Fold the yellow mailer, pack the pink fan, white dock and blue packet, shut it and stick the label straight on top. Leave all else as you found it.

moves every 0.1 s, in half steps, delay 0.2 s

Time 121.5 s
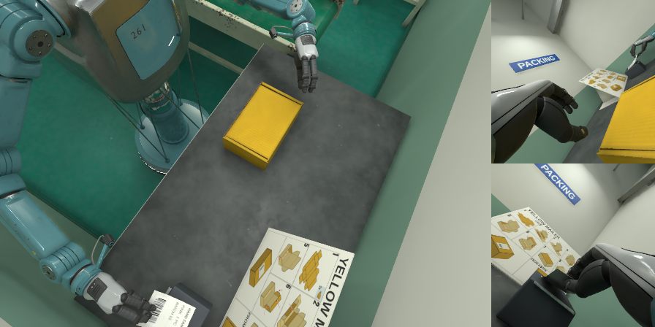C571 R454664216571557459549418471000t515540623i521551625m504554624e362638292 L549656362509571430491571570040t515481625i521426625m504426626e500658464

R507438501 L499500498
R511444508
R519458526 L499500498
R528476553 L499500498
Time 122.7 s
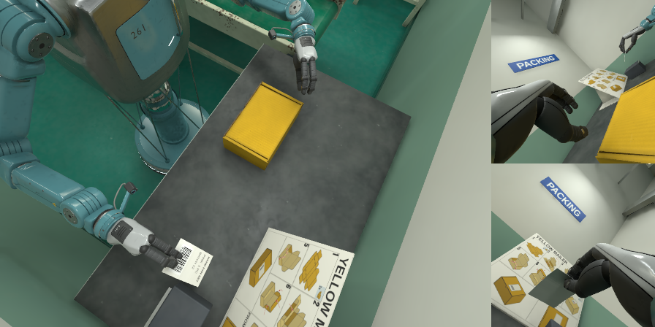C571 R472648249571557459549418471000t515540623i521551625m504554624e361651306 L549656361509571430491571570040t515481625i521426625m504426626e500658464

R543500588t501505499i500495498m500497499
R544500590 L499500498
R544500590
R544500590 L497500499
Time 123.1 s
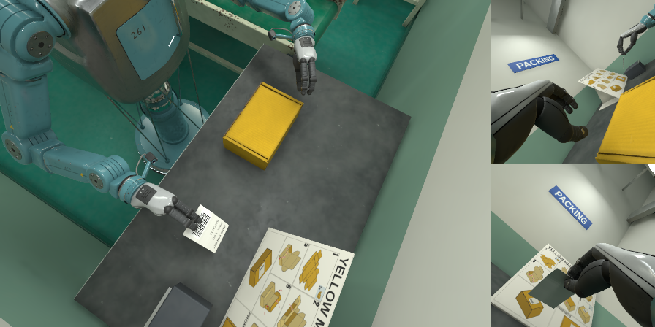C571 R481648268571557458549418471000t515540623i521551625m504553624e369662316 L548656361509571430491571570040t515481625i521426625m504426626e500658463

R543500588t500506498i499494498m501497498 L497500499
R543500588500500500500 L498500496
R543500588e548526569
R544500590e542516553 L499500498
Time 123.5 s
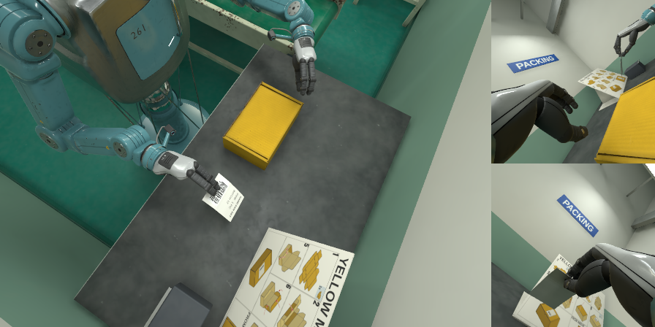C571 R491647287571557458549418471000t515540623i521551625m505553623e380670330 L548656360509571430491571570040t515481625i521426625m504426626e500658463

R544500590500500500500e534510534 L499500498
R543500588e535506522
R543500588e535506515 L499500498
R543502588e540504508 L499500498
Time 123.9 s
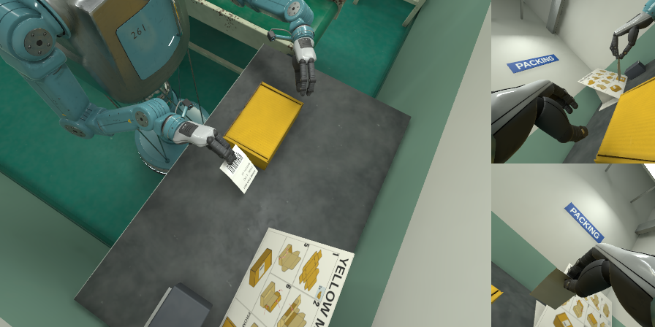C571 R500647307570557458549418470000t515540623i521551625m505553623e389672340 L548656360509571430491571570040t515481625i521426625m504426626e500658463

R543500588e546502501 L498500496
R543500588e552498495
R544502590e557496492 L499500498
R545506592e564494493 L497500499
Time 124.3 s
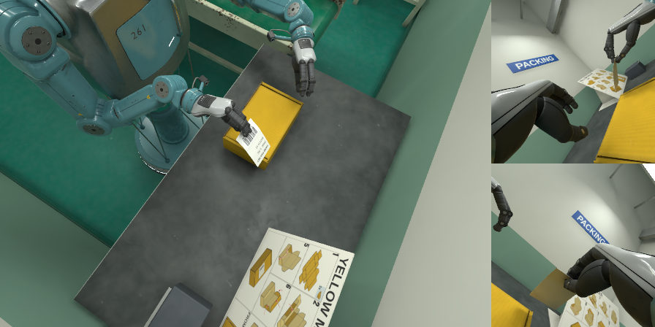C571 R509647326570557457549418470000t515540623i521551625m505553623e399673341 L548656359509571430491571570040t515481625i521426625m504426626e500658463

R538518575e557492488
R524530541e531494486 L499500498
R513530516e507498492
R505516504e501500497 L499500498
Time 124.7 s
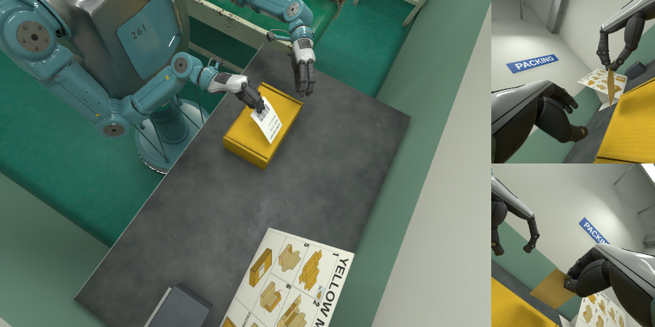C571 R517651341570557457549418471000t515540623i521551625m505553623e409672339 L547656359509571430491571570040t515481625i521426625m504426626e500658463

R501504502500500500500
hold
hold
R504506500500498500500 L489506479
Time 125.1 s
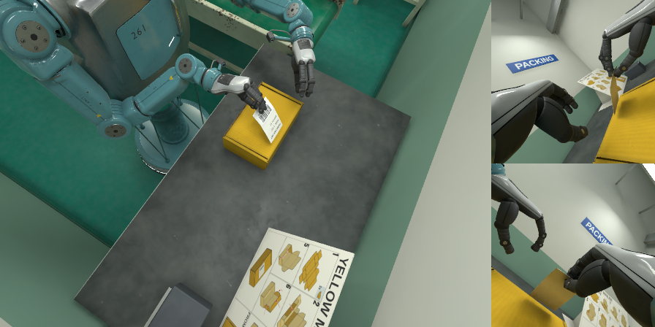C571 R518653341570557457549418471000t515540623i521551625m505553623e410672339 L547656359509571430491571570040t515481625i521426625m504426626e500658463

R510512502 L477512458
R505516502500498500500 L472514447
R498518505 L471512450500498500500
R490520507 L472512452
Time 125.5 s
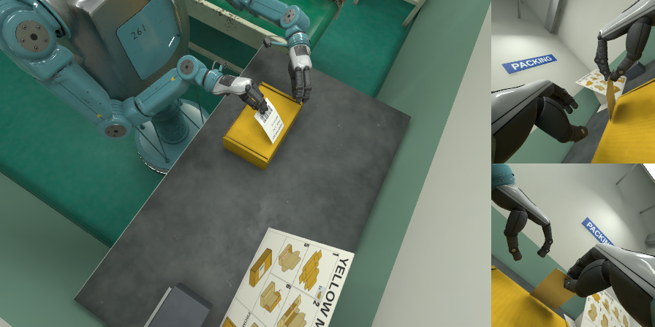C571 R519655342571557458549418471000t515540623i521551625m505553623e410672338 L543658352509571430491571570040t515481625i521426625m504426626e499660458

R484520508 L473512449
R484522508t502506498i500495498 L472516447
R486522508501500502500 L473516449
R488524507502500504500 L473518453
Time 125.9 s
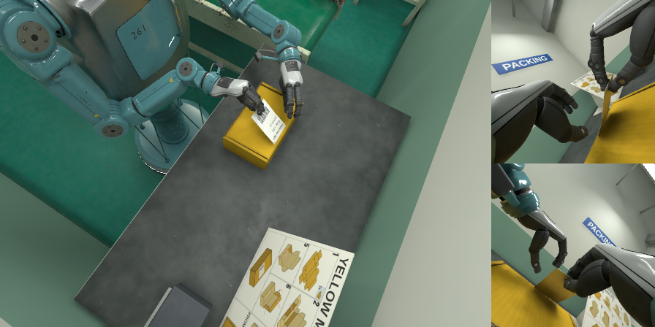C571 R516659343571557458549418471000t515540623i521551625m505553623e406672339 L537661341509571430491571570040t515481625i521426625m504426626e496662450

R488524507504500507500 L476522459
R490524507505500509500 L484524470
R492522506506500511500 L491524482
R493526504508500511500 L492522493
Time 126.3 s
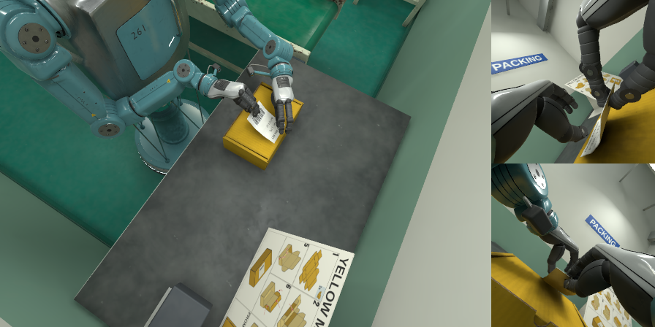C571 R513664345568561460552421469000t515540623i521551625m505553623e403673340 L533665332510571430491571570040t515481625i521426625m504426626e494663443

R495524503508500511500 L491518500
R496514502505500509500 L487516505
L480516509
L474512511t502506501
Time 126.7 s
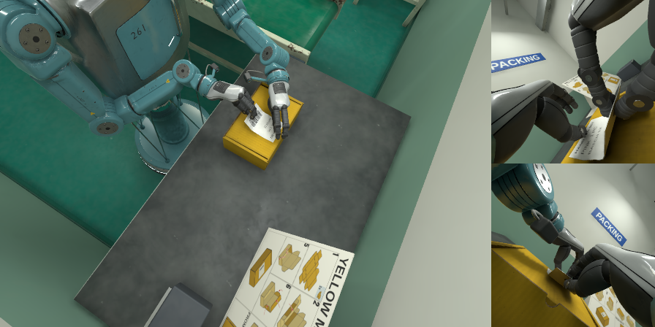C571 R512669346564568463558426466000t515540623i521551625m505552623e402673342 L531668331510570430491571570035t513476624i521426625m504426626e492664444

L475510513t502509501
Lt503511501
L498508501t503512501
Lt503513502
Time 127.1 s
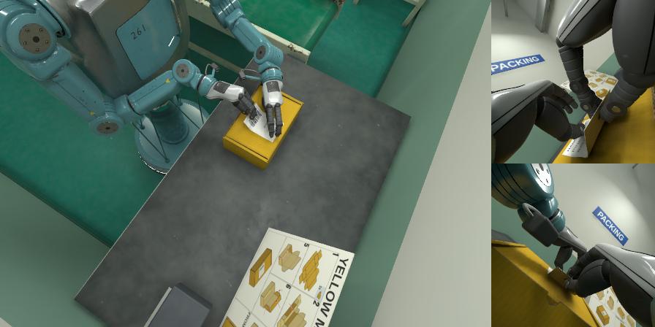C571 R512669346563568463559427466000t516540623i521551625m505552623e402673342 L527669333510570429491571570033t514474623i521426625m504426626e489666446

Lt502514502
Lt501515502
L498510501t501516502
Rt501505499i500496499 Lt501516501
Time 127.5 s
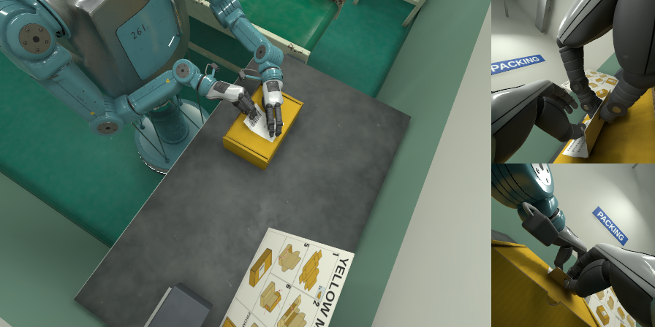C571 R512669346563568463559427466000t516540623i521551625m505552623e402673342 L527669333510570429491571569035t516476624i521426625m504426626e489666446

R502500499503500505500t500502500i500499500m500499500 Lt501517501
R504498498506500511500t500499500i500501500m500501500 L500514500t501518501
R502496499508500514500t500499500m500502500 Lt501519501
R500498500509500513500t500498500i500502500m500502500e514498501 Lt501519501
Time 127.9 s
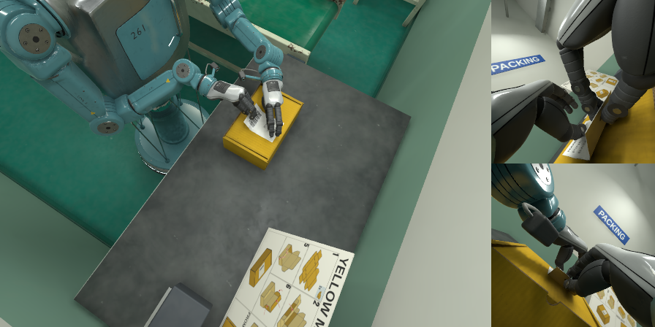C571 R512669346561571464561430464000t516539624i521552626m505552623e403673342 L527668333510570429491572569036t516476624i521426625m504426626e489666446

R498498501510500515500t500498500i500503500m500503500 Lt500520501
R498498501508500516500t500496499i500504500m500503500 Lt500521501
R498498501508500516500m500502500e517498502 Lt500521501
R496496502508500516500t500497499e520496496 Lt499522501
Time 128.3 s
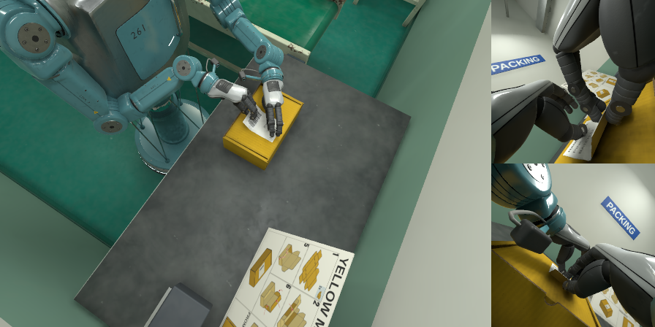C571 R512670346552579469568439460004t516536624i521554625m505555623e406672343 L527668333510570429491572569036t516477624i521426625m504426626e490666446

R496496505510500515500e523496492 Lt499523500
R496494505509500513500t499498500
R496496505505498509500 Lt498523500
R497496504t499498500
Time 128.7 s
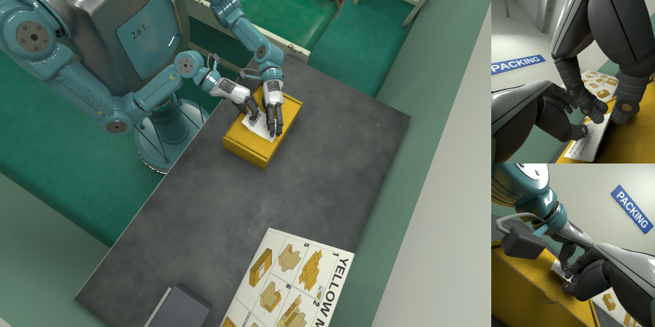C571 R511670346543586475574450456007t516534623i521556626m505556623e411672342 L527668333510570429490572569038t517479624i521426625m504426626e490666446

Lt497523500
Ri500501500 Lt497524500
R500500500t500501501i500504500m500502501e503498494 Lt497524500
R493500504502500504500t500501501i500504500m500503502e504498491 Lt497524500
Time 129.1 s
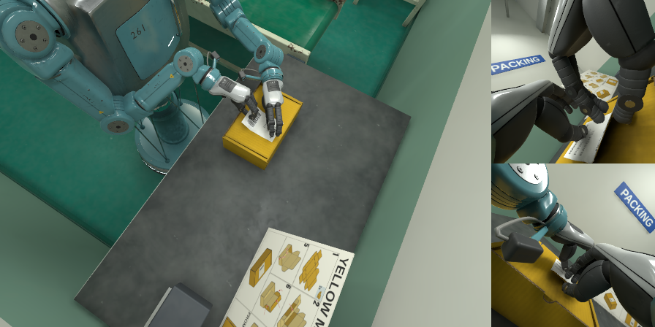C571 R510669347542587475575451456009t515532623i521556626m505556623e411672342 L527668333510570429491572569038t516479624i521426625m504426626e489666446

R482498505503498505500m499504502e501498481 Lt497524500
R472496490503484505500e482498441
R466494466502466504500i500501500e456494410
R463492452501456502500t500499500e436486398
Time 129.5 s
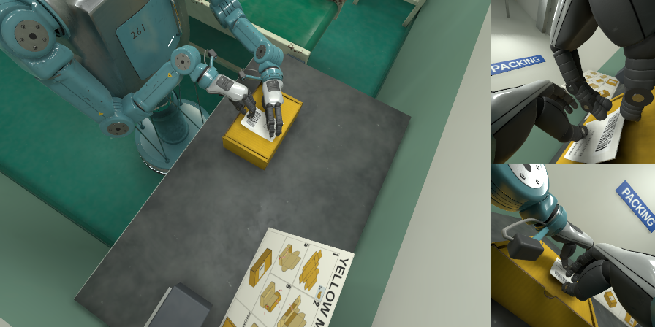C571 R507669347541589479579454459012t515533624i521560626m504560625e410671336 L527668333510570429490572569038t516479624i521426625m504426626e489666446

R466492448499456498500 L499520503t497524499
R488496443499464494500 L493520508
R511500440500474491500 L486520512t497524499
R523506445499484489500 L488518511
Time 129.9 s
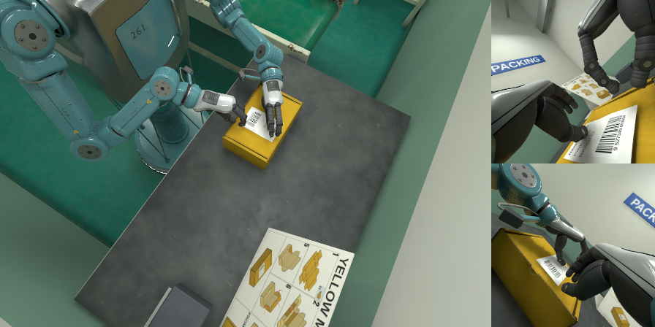C571 R501667336547588491587452485013t515533624i521561625m504560625e397666314 L526668333510570429491572569039t514480624i521426625m504426626e489666446

R522514456500490491500 Lt500524500
R514522475 Lt501523500
R504528491501498497500 L496518505t502522500
R500520500 L485520510t503521500
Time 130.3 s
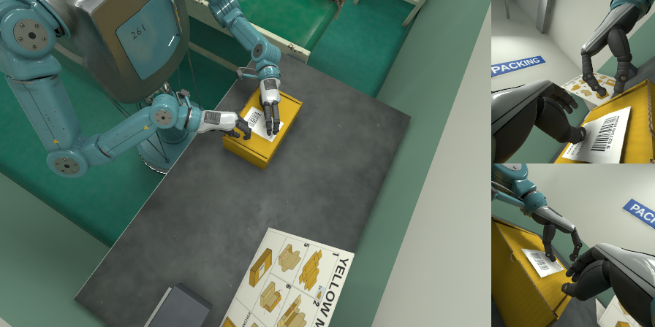C571 R505670327552585495585447493013t515532624i521561625m504560625e394661305 L525668334510570429491572569039t512480624i521426625m504426626e488666447

R500510500 L471520518t504521500
L464520522t505521500
L464520522t506521500
Rt499496502 L464520522t507521500
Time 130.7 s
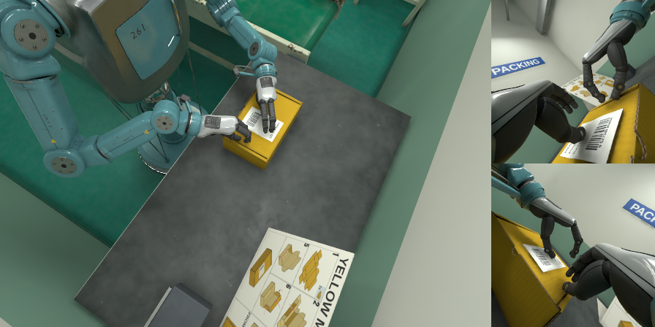C571 R505671327553584496584446493010t515535623i521561625m504560625e392661306 L521668337511570429491572569038t511479623i521426625m504426626e484668450

L464518522t507520500
Rt499495502 L463516520t507520500
L465516519t506519500
Rt500494501 L470516516t505517500
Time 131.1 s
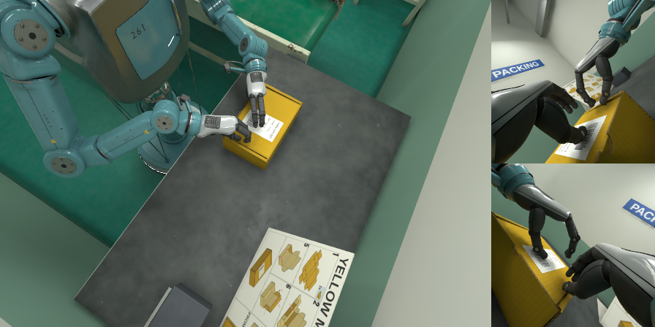C571 R505671327553584496584446493010t515535624i521561625m504560625e392661306 L514668341510570429491572569040t515481623i521426625m504426626e479670454

R502506499t500493501 L480510513t505516500
R502500499 L493484513t505515501
R502490499t499493501 L507458517t504513501e500500496
R499472498t499493501 L525446530503502501500t501505500
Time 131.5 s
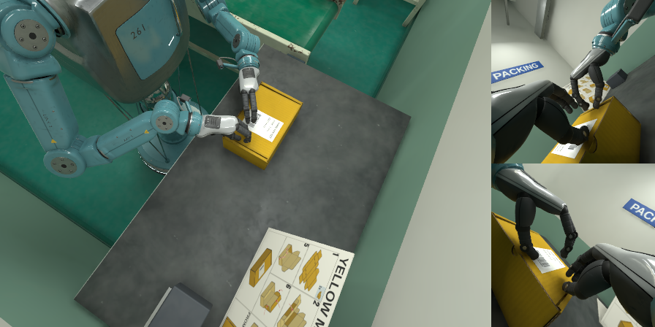C571 R505671327553585496584447493012t516534624i521561625m504560625e392661306 L510667344510571430491571570047t520488623i521426625m504426626e475671457

R495454496498498501500t499498500 L538450546504504500500t495491501
R490452485498492501500t500503500 L554464567507506501500t494488501
R481458474501486502500 L565476579510506502500t495489501
R471464463501482502500 L569480583510508502500e560456565
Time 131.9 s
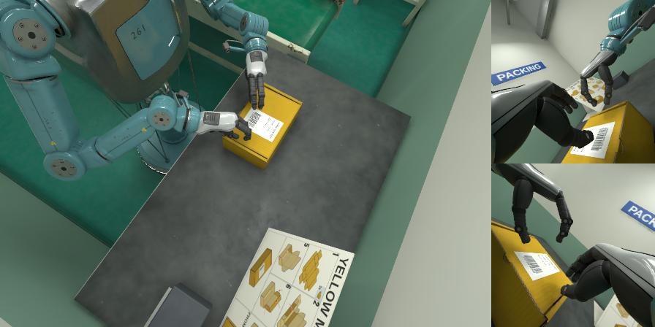C571 R504663326553585496585447495016t515529625i521561625m504560625e394658301 L517658354508573432492568573046t518487624i521426625m504426626e483667462

R465468455499478503500t500502499 L569480583510508502500e553456560
R463470452499474503500 L572480584510508502500e547454554
R464468449499474503500 L572480584512508501500e541454546
R463468452502474504500 L569478583511508499500
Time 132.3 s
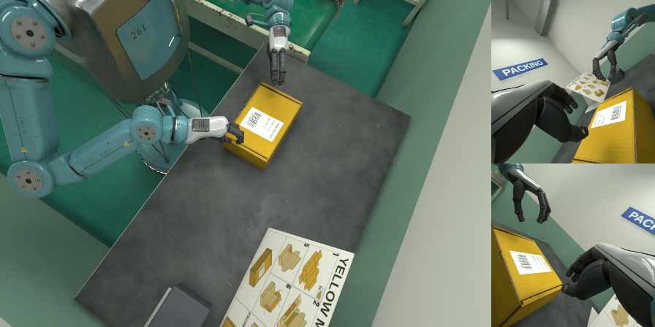C571 R497656317551586505585448509013t515533624i521561625m504560625e385642285 L532653372503578437496563578040t516481625i521426625m504426626e495658475

R465470455502476504500 L562480578509508500500
R479482468501486502500 L540488549505506502500
R493494488
hold
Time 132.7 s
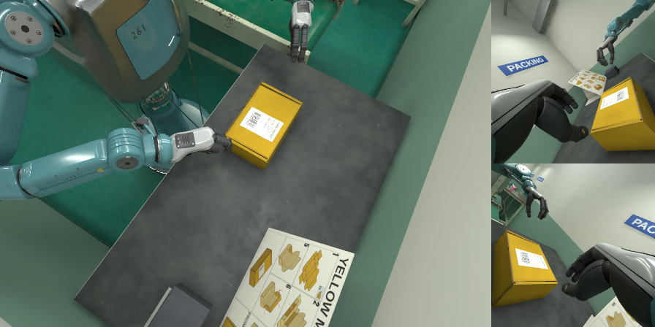C571 R490650308549586512584450522013t515533624i521561625m504560625e377621276 L544649387500581442500558581040t516481625i521426625m504426626e501650482

L499502498
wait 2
L500502500
R499502503
L500502500
hold
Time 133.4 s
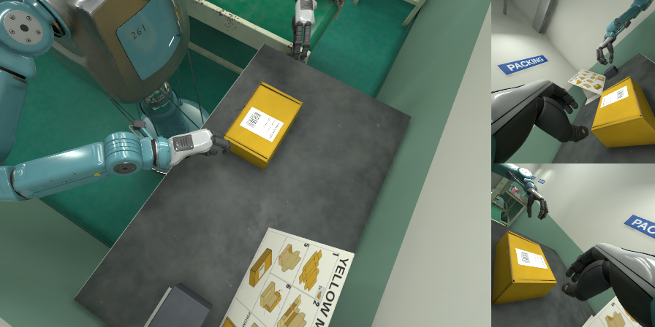C571 R490650308548587513584450522013t515533624i521561625m504560625e377621276 L545650387500582442500558582040t516481625i521426625m504426626e501650482

hold
hold
hold
hold
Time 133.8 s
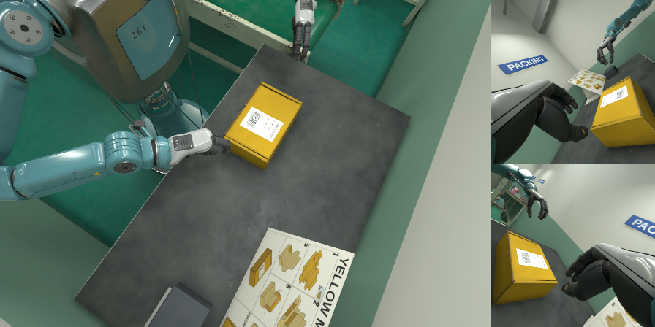C571 R490650309548587513584450522013t515533624i521561625m504560625e377621276 L545650387500582442500558582040t516481625i521426625m504426626e501650482

hold
hold
hold
hold
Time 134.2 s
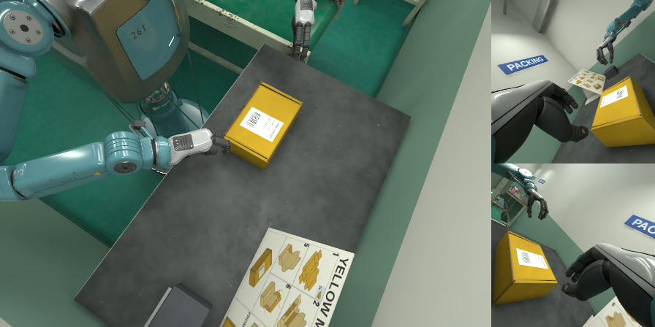C571 R490650309548587513584450522013t515533624i521561625m504560625e377621276 L545650387500582442500558582040t516481625i521426625m504426626e501650482

done
